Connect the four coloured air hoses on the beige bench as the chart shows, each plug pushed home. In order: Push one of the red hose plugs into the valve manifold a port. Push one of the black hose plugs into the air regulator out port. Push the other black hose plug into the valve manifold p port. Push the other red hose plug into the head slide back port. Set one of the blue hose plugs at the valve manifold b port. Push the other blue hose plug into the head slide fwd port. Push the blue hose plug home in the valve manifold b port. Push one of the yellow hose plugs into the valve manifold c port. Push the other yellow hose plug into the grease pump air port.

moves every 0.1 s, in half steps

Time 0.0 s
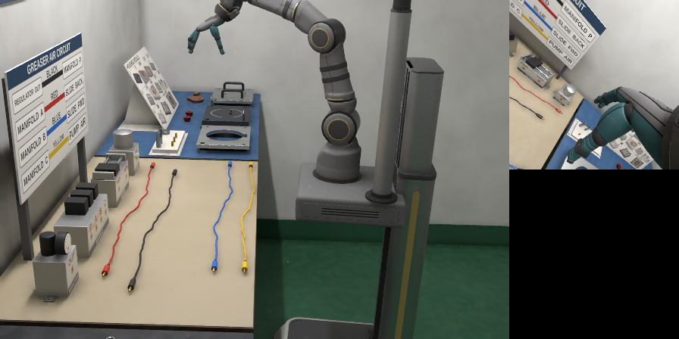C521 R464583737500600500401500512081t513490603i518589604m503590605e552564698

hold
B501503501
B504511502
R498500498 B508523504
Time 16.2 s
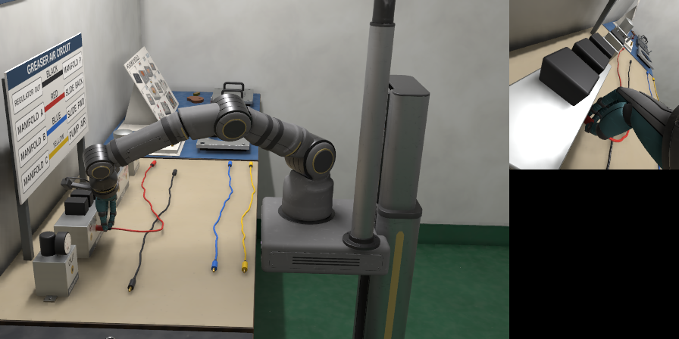C521 R409670600492599486510515598006t508531604i520550607m504549606e487596593

Rt501508497i499495498m500496498
R502498502t499500500i499501500m499501500
Rt498499500i499502500m499502500
Rt499499500i499502500m499502500
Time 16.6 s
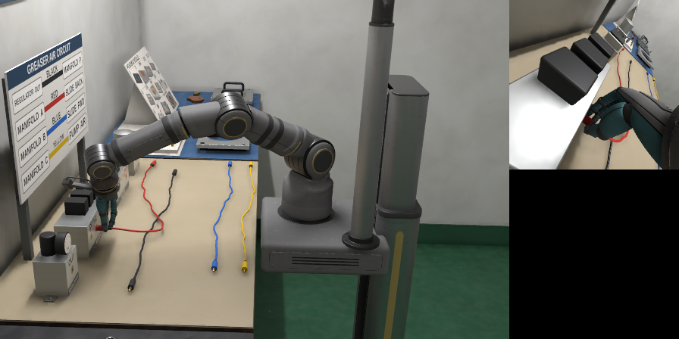C521 R410670600492599486510515598011t508528604i520552607m503551606e487595593

Rt499499499i500502500m499503500
Rt500495499i499506499m500505499
Rt503490500i500508499m501508500
Rt504493500i500506499m502506499
Rt504496501
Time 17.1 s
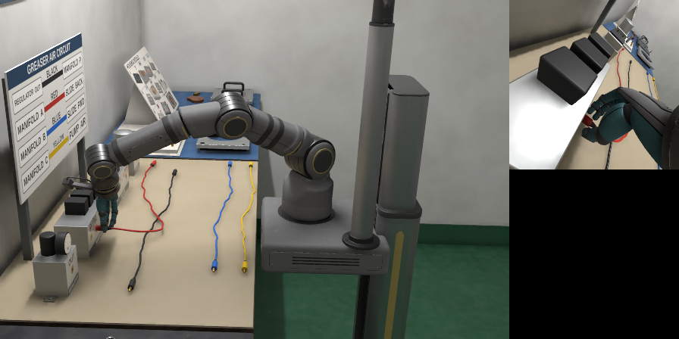C521 R410670600492599486510515598023t509522604i519558606m503557606e487595593

Ri501500500
Rm501500500
Rt501500500
hold
R500496502
R506482501
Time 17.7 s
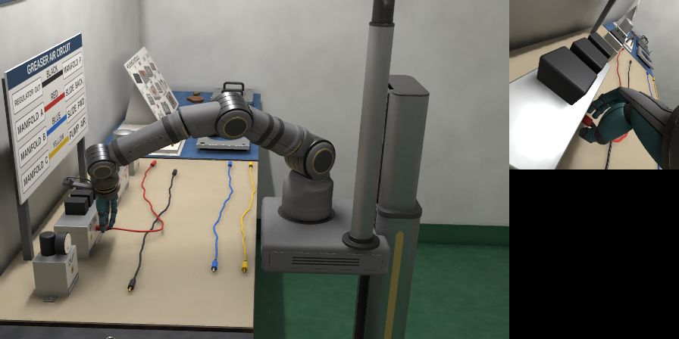C521 R410669600492599486510515598027t512520604i520559606m505559605e487595593

R516464500
R538448500
R560438500
R582438500
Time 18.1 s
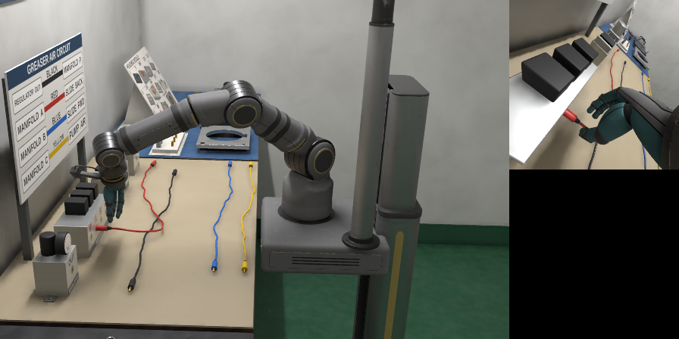C521 R416661600491599486510515598027t512520604i520559606m505559605e492588593

R590444501
R570462501500500498500
R540482500
R514494501
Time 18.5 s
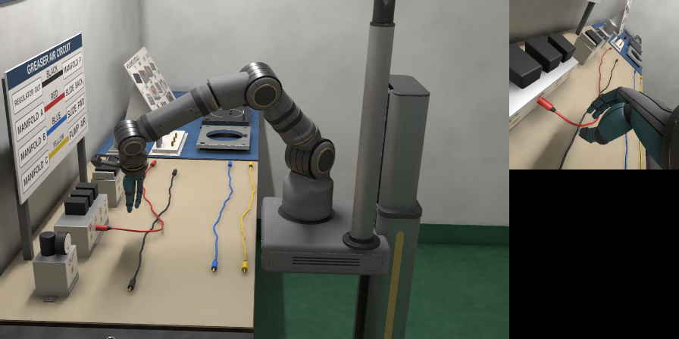C521 R427655600492599486510515598027t512520604i520559606m505559605e503578595

hold
hold
B500501500
B500509500
B500521500
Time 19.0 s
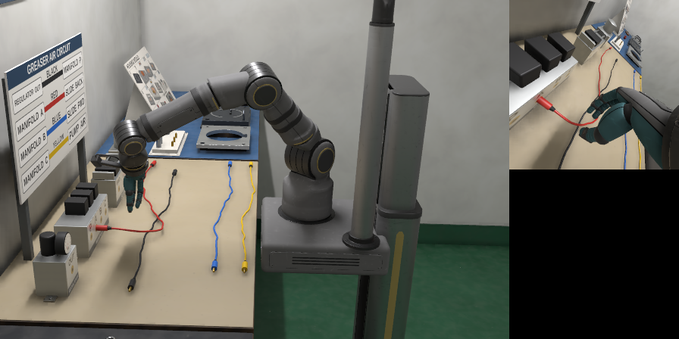C521 R427655599492599486510515598027t512520604i520559606m505559605e503578594

B500529500
B500525500
B500513500
hold
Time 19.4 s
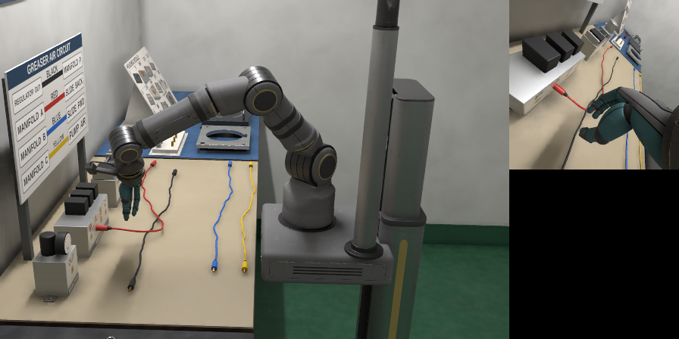C521 R427655588492599486510514598027t512520604i520559606m505559605e503578585

hold
hold
hold
hold
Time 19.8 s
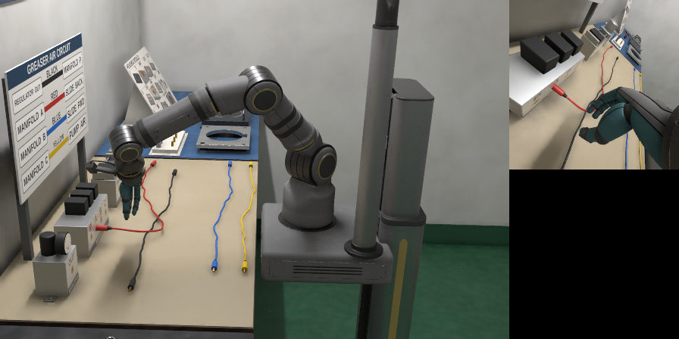C521 R427655589492599486510515598027t512520604i520559606m505559605e503578585

hold
R501500490502484500500
R504502480502470500500
R505502470504458502500
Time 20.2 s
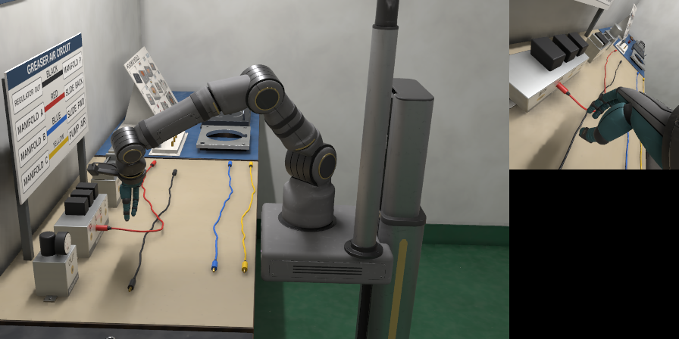C521 R427656587493599486500514599027t512520604i520559606m505559605e504577585

R507502471504454502500
R507502469504452502500
R507502469504452500500
R505502466504452502500
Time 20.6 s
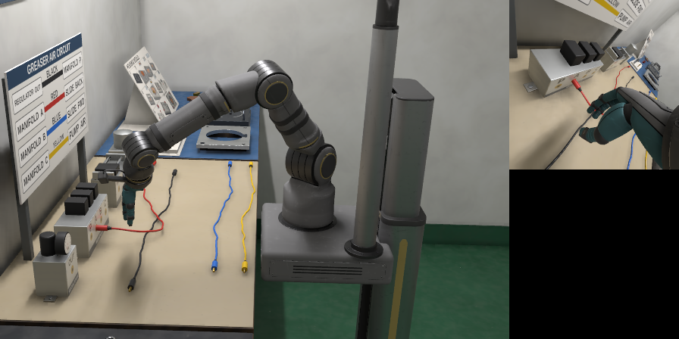C521 R429656582496599487473511596027t512520604i520559606m505559605e508574585

R505502466504452502500
R505502468504452502500
R507504469506452503500
R507504469506454503500
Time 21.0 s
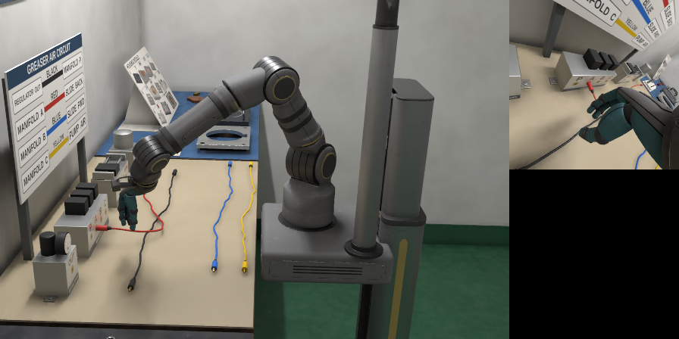C521 R430657576498599489448508585027t512520604i520559606m505559605e511572586

R505504468504454502500
R505502466504454502500
R505504466504452502500
R508504465502452502500
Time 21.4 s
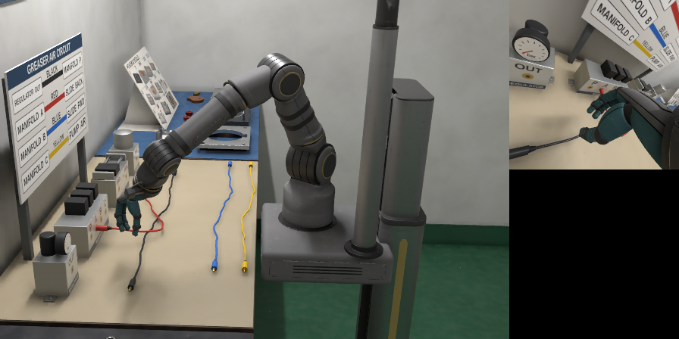C521 R431657571499600491427505568027t512520604i520559606m505559605e514571587

R508504463502452502500
R508504463502452504500
R508504461502452504500
R508506461502454504500
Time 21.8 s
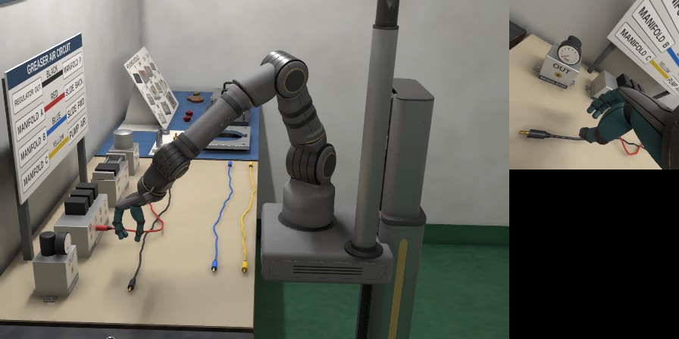C521 R432658564499600493411503545027t512520604i520559606m505559605e516569589

R508506461500454504500
R508506461500454504500
R508506463500452504500
R508506463502452504500
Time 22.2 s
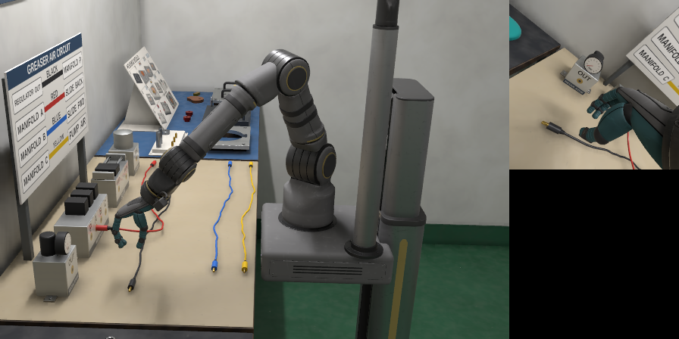C521 R434659557499600493402500520027t512520604i520559606m505559605e517569590

R506506464502454504500
R505504474502468504500
hold
hold
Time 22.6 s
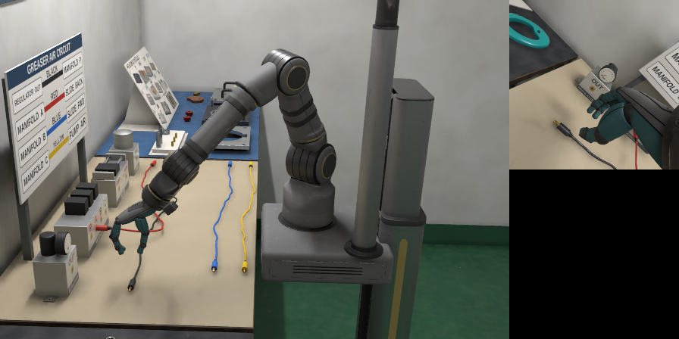C521 R434660553498600494400498502027t512520604i520559606m505559605e517568590

hold
hold
R500526502t500503500i500497500m500499500
R500552500t501510498i499494499m500496499
R500570500t500504499i500497499m500498499
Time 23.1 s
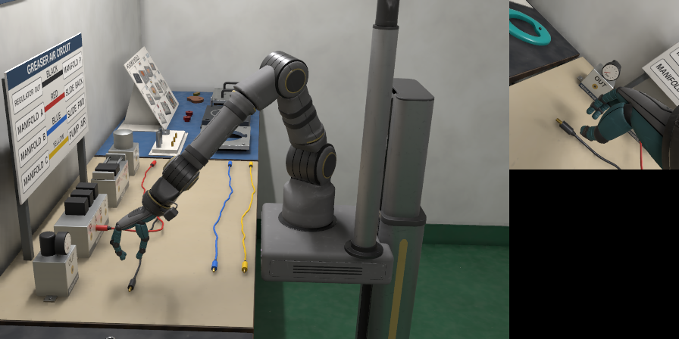C521 R434663553498600493400498503022t513523604i520556606m505558605e516569588

R500570500t500499500i500501500m500499500
R500566502i500502500
R500560502t500499501i500500501m500499501
R500550502t500504500i500497500m500498500
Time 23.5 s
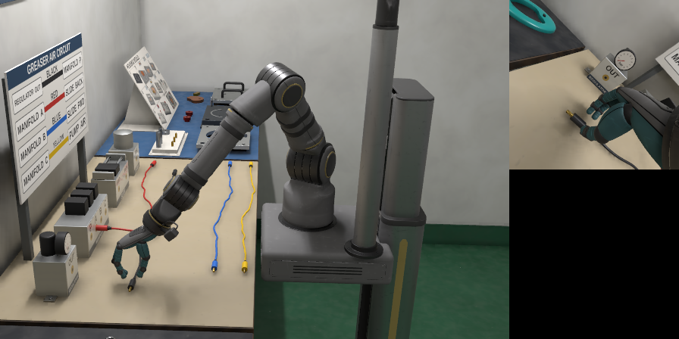C521 R435675553498600494400498502021t513523604i520556605m505556605e514574580

R500538502t500501500i500499500m500499500
R500522502
R498510502
hold
hold
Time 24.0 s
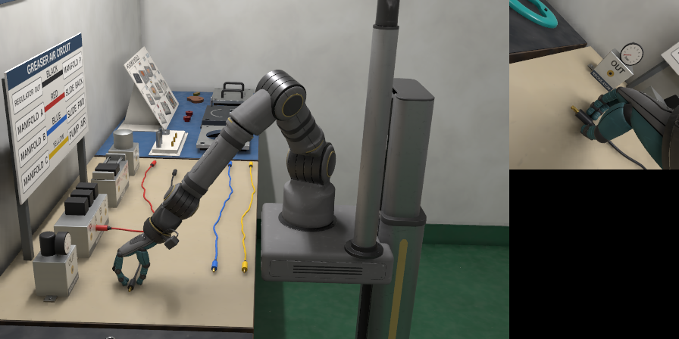C521 R435680553498600493400498503019t513524604i520555605m505555605e514578575

Rt500501500i500497500m500498500
Rt500503500i500495500m500496500
Ri500495500
Rt500504500i500495500m500496500
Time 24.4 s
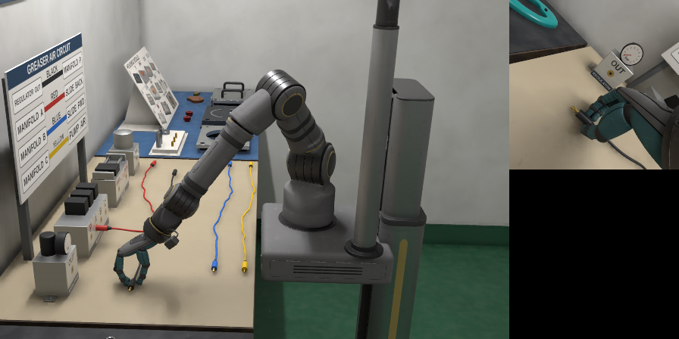C521 R435680553498600493400498502014t512525604i520551605m505552605e514578575

Rt500504500i500495500m500496500
Rt500505500i500494500m500496500
Rt501500500i500499500m500496501
Rm500496500
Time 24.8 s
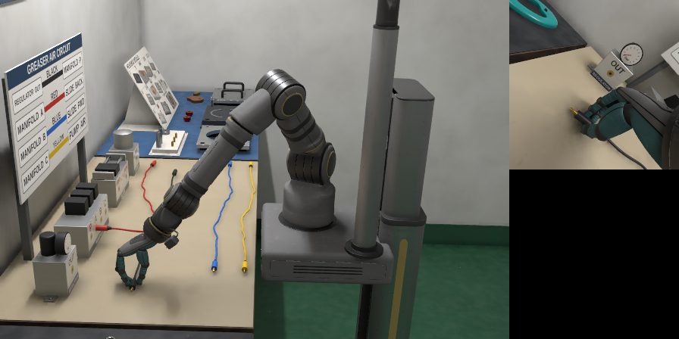C521 R435679553498600493400498503011t513525605i521548606m505547605e514577575

Rm500495500
Rt500508498i499495498m500499499
Rt501517495i498491497m500496497
Rt502525491i497488495m499493495
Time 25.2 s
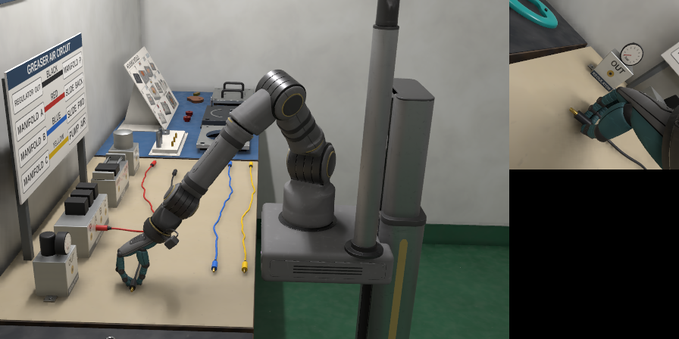C521 R435680553498600493400498502008t512526604i520547605m506546604e514578575

R500500502500502500500t503526490i497488495m499491495
R498486502500506498500t503524491
R498466500500510496500
R497444490499516494500i499487495
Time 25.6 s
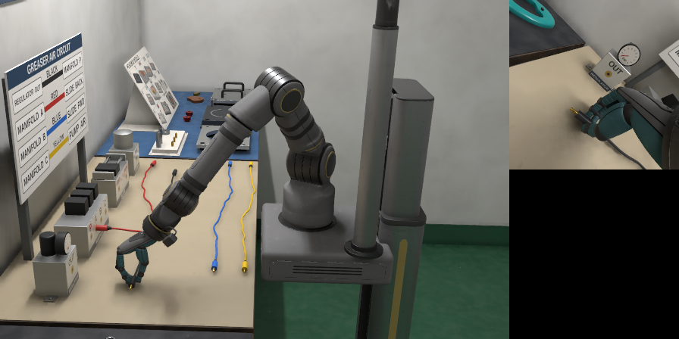C521 R435677552499600494400499506007t512527604i519547605m505546604e513576577

R498434476499522492500
R501436456497532490500
R502444438497538486500
R504452426498542484500t504525490m499490495
